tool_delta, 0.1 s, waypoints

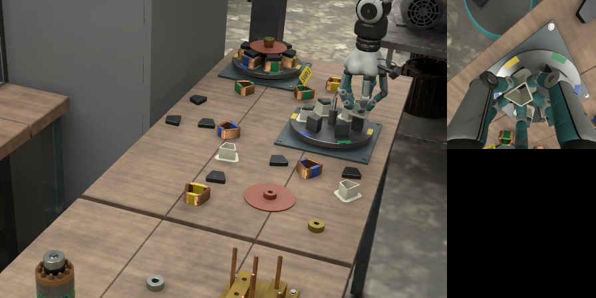R 394 742 1663, 2 100 -1, -94 2 33, 32, tips 0 -24 147, 25 -8 146, 14 19 146, -14 19 146, -24 -8 146. Base. Camera 1707, 3 47 88, 100 -6 0

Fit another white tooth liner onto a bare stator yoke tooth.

R500499507500500500485t500507497i494501498m495494496r505493496l506499498 B500500500
